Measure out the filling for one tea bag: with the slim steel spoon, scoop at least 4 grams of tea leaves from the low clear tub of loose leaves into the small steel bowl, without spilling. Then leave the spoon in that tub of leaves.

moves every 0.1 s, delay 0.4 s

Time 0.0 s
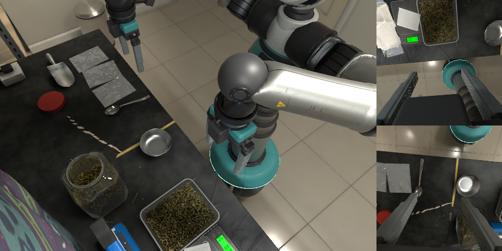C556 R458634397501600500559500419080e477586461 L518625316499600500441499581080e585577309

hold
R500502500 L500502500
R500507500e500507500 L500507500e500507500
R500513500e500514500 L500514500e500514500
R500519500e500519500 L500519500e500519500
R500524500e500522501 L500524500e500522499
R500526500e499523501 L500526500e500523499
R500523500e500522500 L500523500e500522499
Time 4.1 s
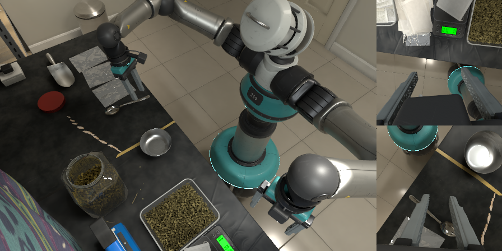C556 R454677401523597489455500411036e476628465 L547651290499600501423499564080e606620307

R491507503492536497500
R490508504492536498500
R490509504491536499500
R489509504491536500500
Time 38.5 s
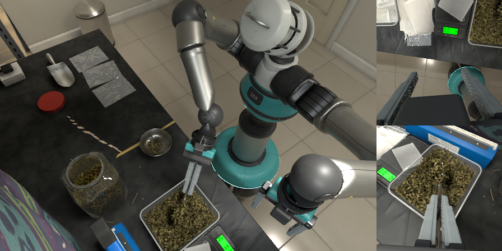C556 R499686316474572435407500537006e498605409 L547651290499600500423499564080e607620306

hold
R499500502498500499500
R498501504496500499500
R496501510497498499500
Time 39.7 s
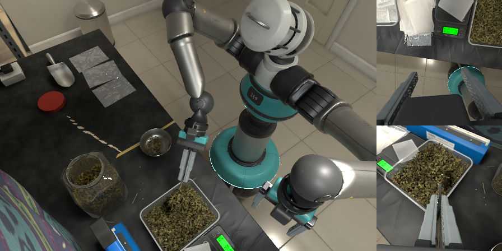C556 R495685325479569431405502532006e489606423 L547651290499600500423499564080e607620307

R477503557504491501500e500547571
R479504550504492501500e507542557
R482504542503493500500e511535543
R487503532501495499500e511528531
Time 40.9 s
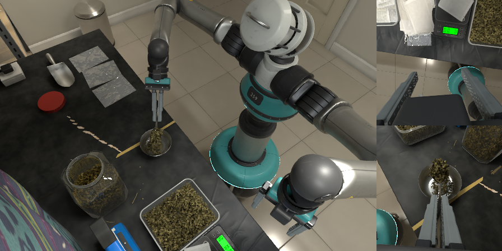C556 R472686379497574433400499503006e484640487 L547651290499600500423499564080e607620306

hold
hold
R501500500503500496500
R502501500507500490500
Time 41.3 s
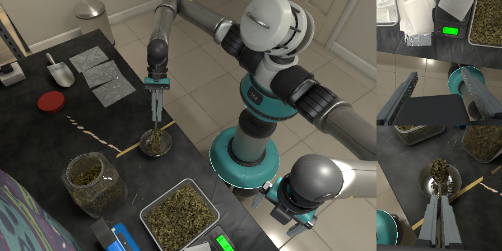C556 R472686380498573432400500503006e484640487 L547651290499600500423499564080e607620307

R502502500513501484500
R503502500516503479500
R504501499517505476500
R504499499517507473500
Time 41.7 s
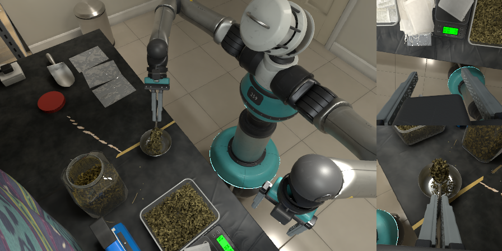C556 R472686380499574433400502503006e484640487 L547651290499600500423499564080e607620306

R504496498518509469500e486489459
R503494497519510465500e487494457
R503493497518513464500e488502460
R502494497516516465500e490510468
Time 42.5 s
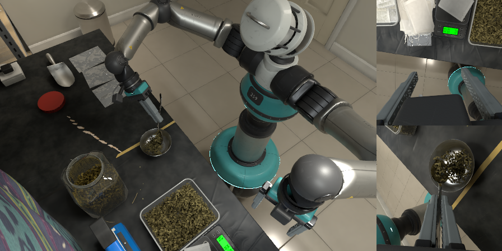C556 R474685379555578468432563537006e473632458 L547651290499600500423499564080e607620307

R499497499507514482500
R499498499504508490500
R500498500502504496500
R500497501499500501500
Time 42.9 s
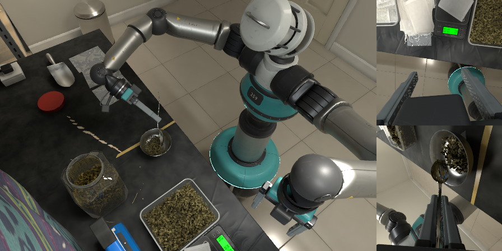C556 R475682378576555465474574562006e470638451 L547651290499600500423499564080e607620306

R499494502493492509500
R498493504487485518500
R496492505482481528500
R496492504480479535500e506480510
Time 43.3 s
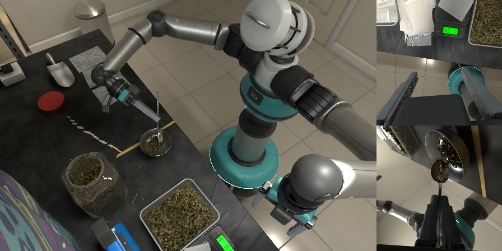C556 R474681377580541456503570571006e470641453 L547651290499600500423499564080e607620306

R498493497483482538500e508477514
R503494487486486538500e509477514
R513494466490490540500
R524494446493493541500
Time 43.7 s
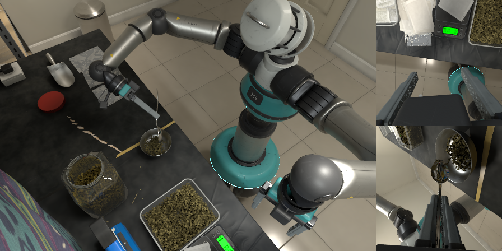C556 R474679379577550461480578560006e471638454 L547651290499600500423499564080e607620306

R531494434496497537500
R532496433499501529500e519455444
R530497434504504521500e526459428
R527499436509506514500e533471418
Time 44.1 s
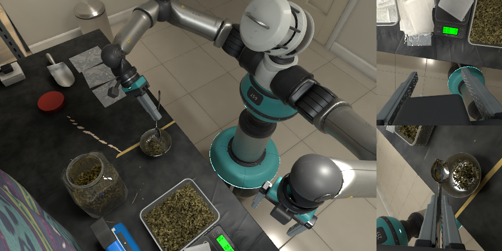C556 R475676372546580461423557528006e474627458 L547650290499600500423499564080e607620307

R524499440511507509500
R522500445513507506500
R518500455511505503500
R513500467508504501500
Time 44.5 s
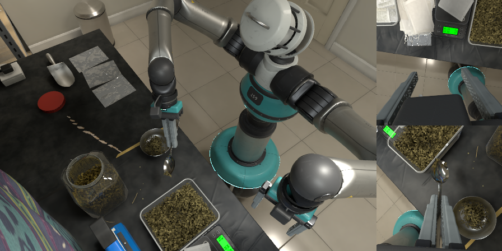C556 R489674345507592461405518525006e483609435 L547650290499600500423499564080e607620307

R507500482504502500500
hold
R500500499500500500500
hold
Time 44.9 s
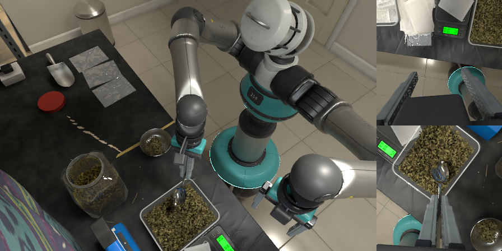C556 R498674322494597478406502535006e499609403 L548651290499600500423499564080e607620307

hold
hold
hold
hold
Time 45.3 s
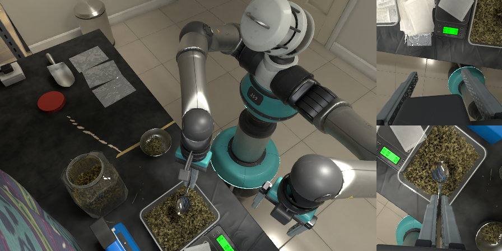C556 R500674318493598482407500537006e503612396 L547651290499600500423499564080e607620307

R499503500499500501500
R499506498498500501500
R498513496495500502500
R497521493492500503500
R496525492491500504500
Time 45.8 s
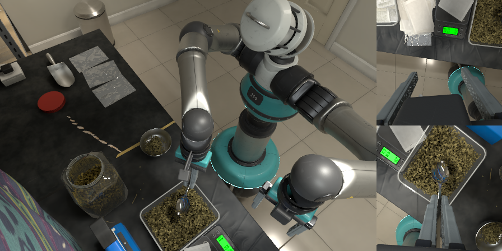C556 R500674318493598482407500537006e503612396 L547651290499600500423499564080e607620306

R496525490490500504500
R497523490490500504500
R497519490491500504500
R497514492493500503500
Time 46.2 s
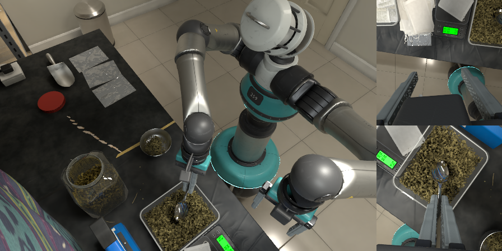C556 R499681316490596474407500537006e501612398 L547651290499600500423499564080e607620306

R497510494495500502500
R498505496
R500502498
hold
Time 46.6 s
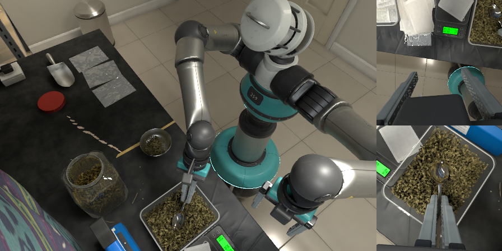C556 R498690312485591462407500537006e500613398 L547651290499600500423499564080e607620306

hold
hold
hold
hold
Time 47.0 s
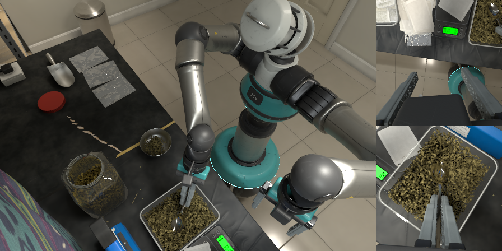C556 R497692310484589458407500537006e500613397 L547651290499600500423499564080e607620307

hold
hold
hold
hold
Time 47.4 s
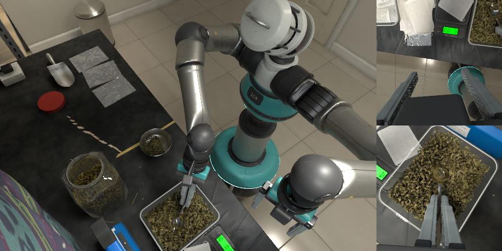C556 R497693310484589458407500537006e500614397 L547651290499600500423499564080e607620306

hold
R500501500500500500528
hold
hold
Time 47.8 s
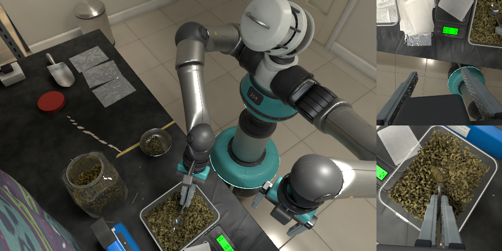C556 R497692310484589458407500537006e500614397 L547651290499600500423499564080e607620307

R500500500
hold
hold
R500499500
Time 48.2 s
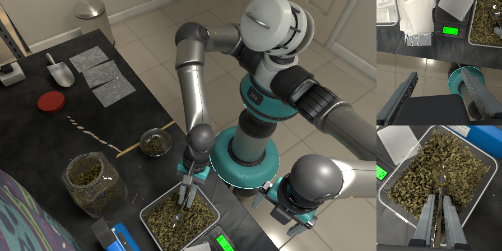C556 R497693310484589458407500537020e500614397 L547651290499600500423499564080e607620307

R500496500
R500491500500500500526
R500478501e504489506
R501464503
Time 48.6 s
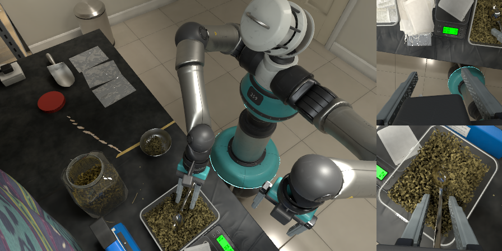C556 R497693310484589458407500537034e500614397 L547651290499600500423499564080e607620306

R502455505
R503452507500500500500
R503453508
R504459509
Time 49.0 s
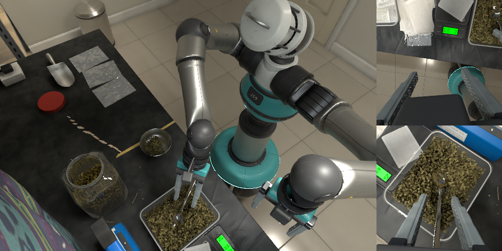C556 R497686310484589458407500537048e501611399 L547651290499600500423499564080e607620307

R503472507
R501485503
R500495501
R500499500
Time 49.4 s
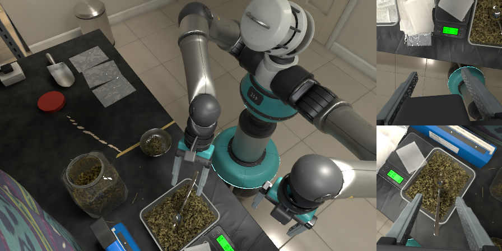C556 R499666313483589458407500537060e502604405 L547651290499600500423499564080e607620306

hold
hold
hold
hold
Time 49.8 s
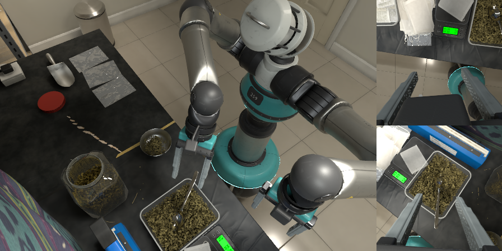C556 R499660315484589458407500537060e503602407 L547651290499600500423499564080e607620306

hold
hold
hold
hold
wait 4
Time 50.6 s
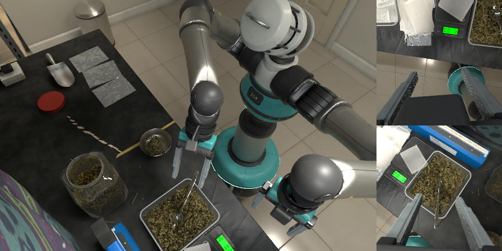C556 R499660315483589458407500537060e503602407 L547651290499600500423499564080e607620306

hold
hold
hold
hold
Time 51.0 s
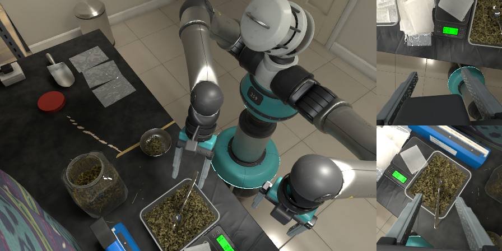C556 R499660315483589458407500537060e503602407 L547651290499600500423499564080e607620306

hold
hold
hold
hold
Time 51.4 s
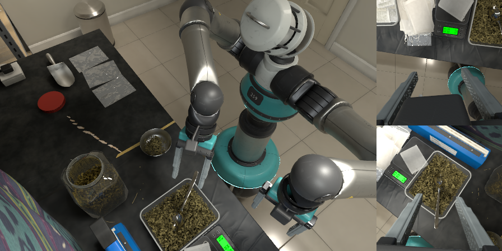C556 R499660315483589458407500537060e503602407 L547651290499600500423499564080e607620306

done
